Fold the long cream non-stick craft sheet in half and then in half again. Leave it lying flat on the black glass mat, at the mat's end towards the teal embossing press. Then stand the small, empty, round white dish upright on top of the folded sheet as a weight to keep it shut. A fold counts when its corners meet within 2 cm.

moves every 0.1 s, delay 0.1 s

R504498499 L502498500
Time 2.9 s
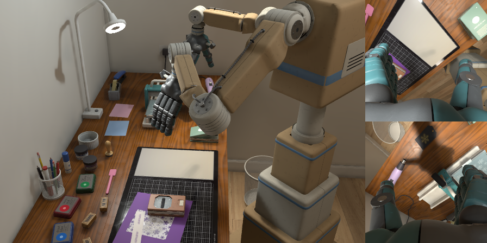C532 R518697691500600499423500436156t500404681i543593684m514593684r486593684l457593684e594627657 L497696570500600499577500564156t500597680i543407683m514407683r486407683l457407683e521646493

L503503500500504500500
L505510500500510501500
L508519499500516501500
R505497498 L511525499500521501500
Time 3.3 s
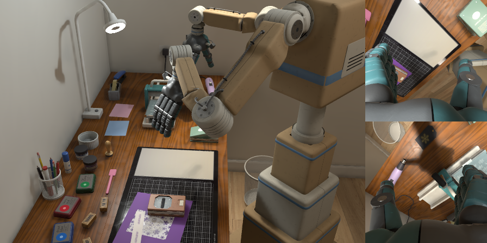C532 R518697691500600499423500436156t500404681i543593684m514593684r486593684l457593684e594626657 L498699571500600500583500556156t500597680i543407683m514407683r486407683l457407683e523649494

L512529500500524501500
L512530500500526502500
L512529500500525502500
L511528500500524502500
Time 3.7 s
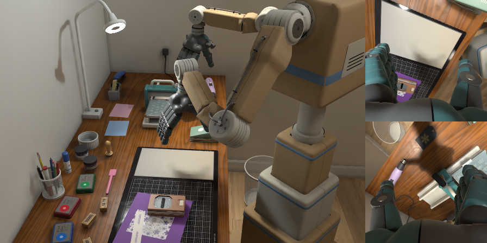C532 R519697691500600499423500436156t500404681i543593684m514593684r486593684l457593684e594627657 L503713571499600500598501522156t500597680i543407683m514407683r486407683l457407683e537661497

L509524501500521501500
L508518500500516501500
L505510500500509501500
hold
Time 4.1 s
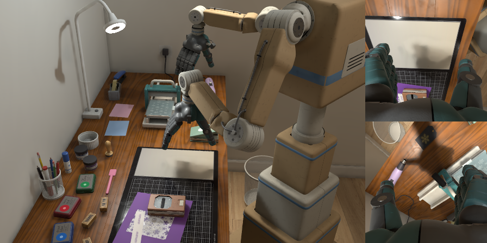C532 R519697691500600499423500436156t500404681i543593684m514593684r486593684l457593684e594626657 L506724571498600500600502492156t500597680i543407683m514407683r486407683l457407683e550670500

hold
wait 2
L502498500
L503497500
L503496499
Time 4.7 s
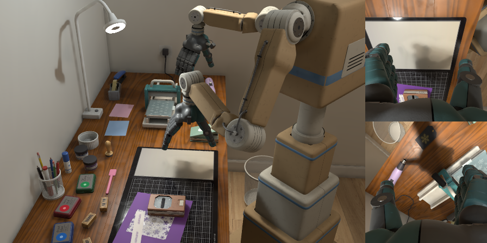C532 R518697691500600499423500436156t500404681i543593684m514593684r486593684l457593684e594626657 L506724571497600500600503492156t500597680i543407683m514407683r486407683l457407683e550670500

hold
hold
hold
L503508500
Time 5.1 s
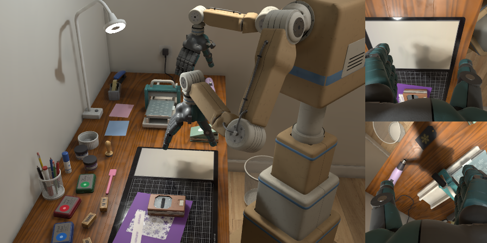C532 R519697691500600499423500436156t500404681i543593684m514593684r486593684l457593684e594626657 L507723570497600500600503492156t500597680i543407683m514407683r486407683l457407683e550670500

L506518500
L508526499
L508528499
L509529499
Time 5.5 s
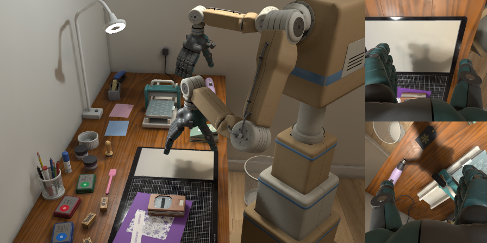C532 R518697691500600499423500436156t500404681i543593684m514593684r486593684l457593684e594626657 L508730570498600500600502492156t500597680i543407683m514407683r486407683l457407683e556673502

L509527499500501501500
L507522500
L505515500
L503507499
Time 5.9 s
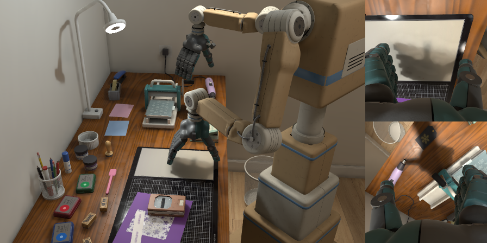C532 R519697691500600499423500436156t500404681i543593684m514593684r486593684l457593684e594626657 L511743570497600500600502491156t500597680i543407683m514407683r486407683l457407683e565676505

L502501499
hold
hold
hold
L501500500
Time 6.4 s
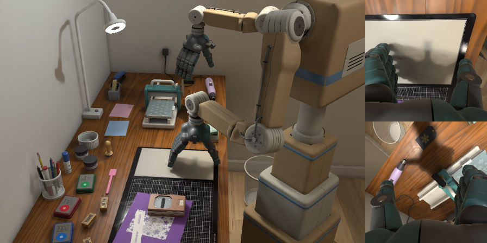C532 R519697691500600499423500436156t500404681i543593684m514593684r486593684l457593684e594626657 L512745570497600500600503491156t500597680i543407683m514407683r486407683l457407683e567677506

L501502500
L501502500
L501502500
L501502500
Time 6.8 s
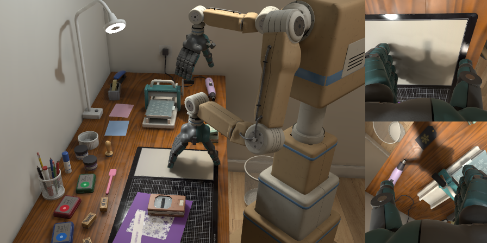C532 R519697691500600499423500436156t500404681i543593684m514593684r486593684l457593684e594626657 L512747570497600500600503491156t500597680i543407683m514407683r486407683l457407683e567677506

L502502500
L502503500
L501503500
L501502499
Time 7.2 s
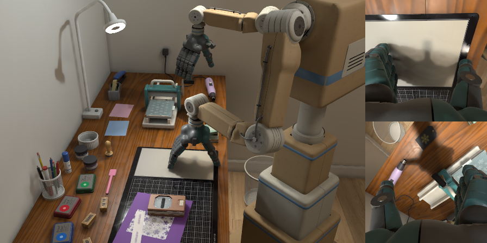C532 R519697691500600499423500436156t500404681i543593684m514593684r486593684l457593684e594626657 L512748570498600500600502491156t500597680i543407683m514407683r486407683l457407683e567677507

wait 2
L501502499
hold
L500502499
L498502500t500499501
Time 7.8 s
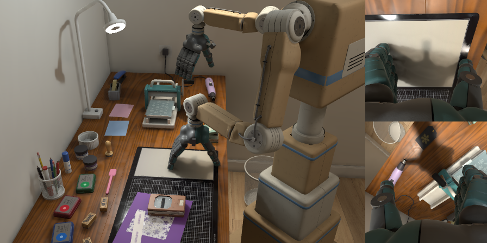C532 R519697691500600499423500436156t500404681i543593684m514593684r486593684l457593684e594626657 L511748570499600500600501491156t500597680i543407683m514407683r486407683l457407683e566677507

L497502500
L496502500t500497501
L496502500t500496502
L495502500t500495502
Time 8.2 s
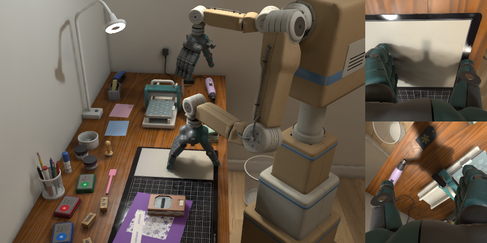C532 R519697691500600499423500436156t500404681i543593684m514593684r486593684l457593684e594626657 L510748570498600500600502491156t500600679i543407684m514407684r486407684l457407684e565677507

L494501500t500493503
R502498499 L493501500t500492504
L493502500t500491504
L493502500t500491504
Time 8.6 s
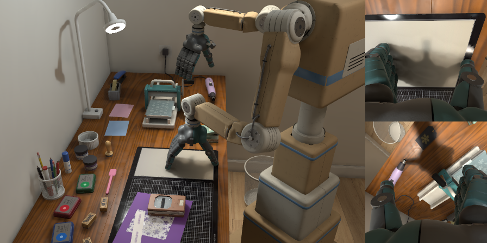C532 R519697691500600499423500436156t500404681i543593684m514593684r486593684l457593684e594625657 L508748571498600500600502491156t500601678i543407684m514407684r486407684l457407684e563677507

L493501500t500489505
L491501500t500489505r500499500l500499500
L491501500t500489505
L490501500t500489505
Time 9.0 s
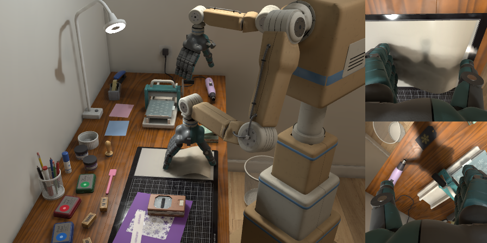C532 R519697691500600499423500436156t500404681i543593684m514593684r486593684l457593684e594625657 L506748571498600500600502491156t500599679i543407684m514407684r486407684l457407684e561676507

L490502500t500489505
L493502500
Lt500489505
hold
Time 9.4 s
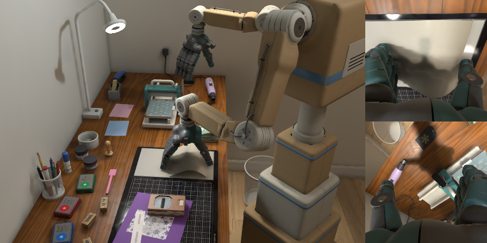C532 R519697691500600499423500436156t500404681i543593684m514593684r486593684l457593684e594625657 L504748571499600500600501491156t500598680i543407684m514407684r486407684l457407684e558676508

Lt500489505
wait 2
Lt500489505
L497502499
L494501500t500488505
L491501500l500499499
L488501500
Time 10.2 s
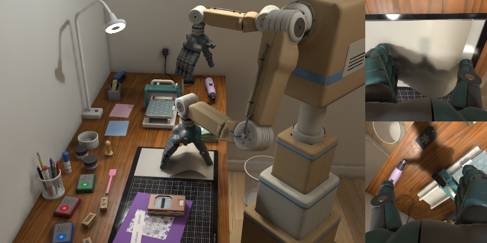C532 R519697691500600499423500436156t500404681i543593684m514593684r486593684l457593684e594625657 L503748571499600500600501491156t500597680i543407684m514407684r486407684l457407684e556675508

L486501500
L486501500
L486501500
L486501501t500491504
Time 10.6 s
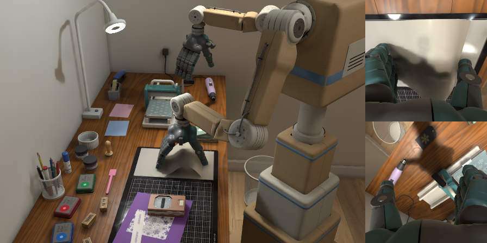C532 R518697691500600499423500436156t500404681i543593684m514593684r486593684l457593684e594625657 L498748571499600500600501491156t500595681i543407684m514407684r486407684l457407684e552674509

L486501500
L486500500t500492504
L486501500l500499500
L486500501t500492504
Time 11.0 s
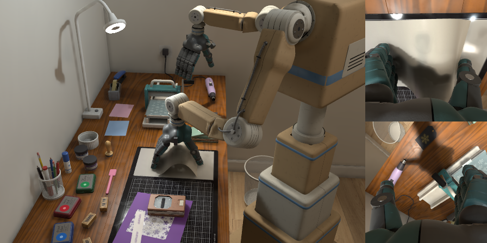C532 R519697691500600499423500436156t500404681i543593684m514593684r486593684l457593684e594626657 L494748572499600500600501491156t500595681i543407684m514407684r486407684l457407684e548673509

L486500501
L486500501
L486501500t500492503
L486501500t500492503
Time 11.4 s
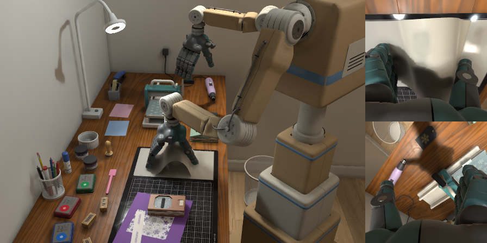C532 R518697691500600499423500436156t500404681i543593684m514593684r486593684l457593684e594626657 L488748572499600500600500491156t500596681i543407684m514407684r486407684l457407684e543672511

L486500500
L486500500t500492503
L486501500
L486500501
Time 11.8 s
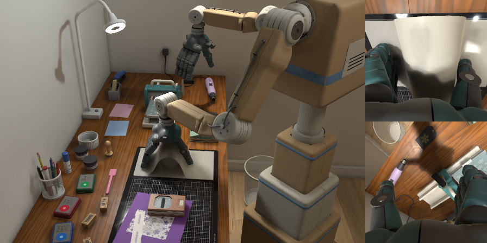C532 R518697691500600499423500436156t500404681i543593684m514593684r486593684l457593684e594626657 L483748573499600500600501491156t500595681i543407684m514407684r486407684l457407684e540671513

L486501501
L487500500t500493503
L488500500
L490500500
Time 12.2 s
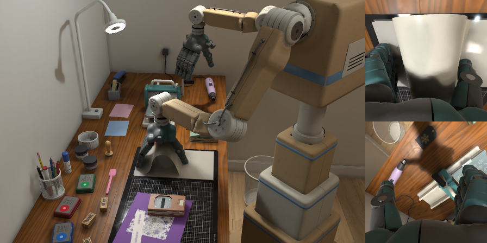C532 R519697691500600499423500436156t500404681i543593684m514593684r486593684l457593684e594626657 L478748573499600500600501491156t500595681i543407684m514407684r486407684l457407684e537670514

L492501500t500494503
L493501500
L493500500t500494503
hold
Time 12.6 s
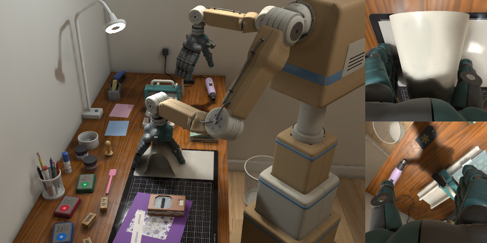C532 R519697691500600499423500436156t500404681i543593684m514593684r486593684l457593684e594626657 L475748573499600500600501491156t500597680i543407684m514407684r486407684l457407684e535669516

hold
Lt500491504
L500500499
hold
hold
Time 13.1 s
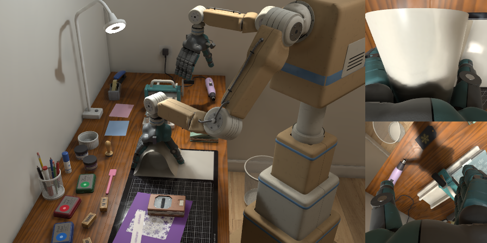C532 R518697691500600499423500436156t500404681i543593684m514593684r486593684l457593684e594626657 L474748573499600500600501491156t500597680i543407684m514407684r486407684l457407684e534669516

L502496499500500501500
L503493499t500491503
L503495499
Lt500497501
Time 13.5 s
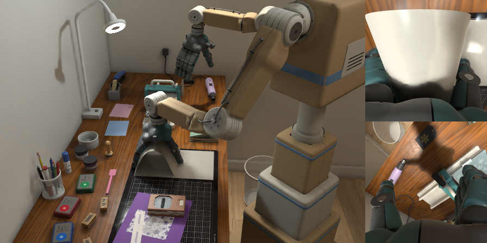C532 R518697691500600499423500436156t500404681i543593684m514593684r486593684l457593684e594626657 L474747573499600500600501491156t500591683i543407684m514407684r486407684l457407684e534668515

Lt500501500
Lt500503499
Lt500502498i500503500m500503500r500503500l500503500
Lt500502499i500501500m500501500r500501500l500501500
